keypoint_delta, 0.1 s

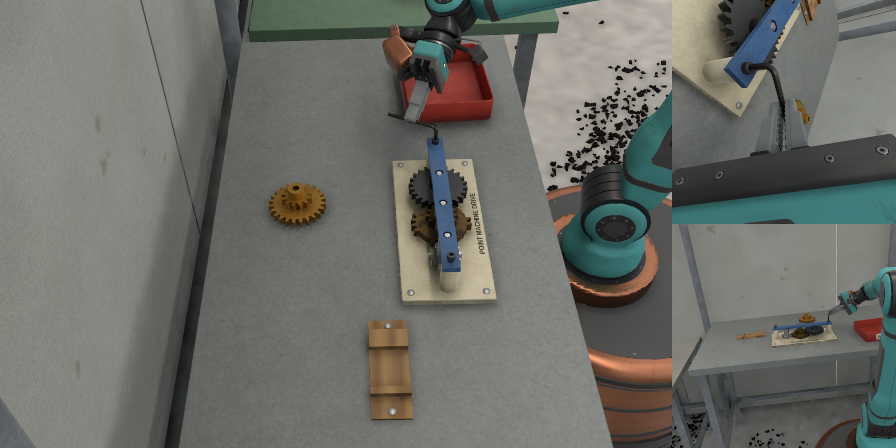R 105 853 1050, -36 52 -78, -23 -86 -47, 5. Camera 971, -3 73 68, 100 4 0

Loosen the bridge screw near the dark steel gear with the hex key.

R494500500505495494509505499
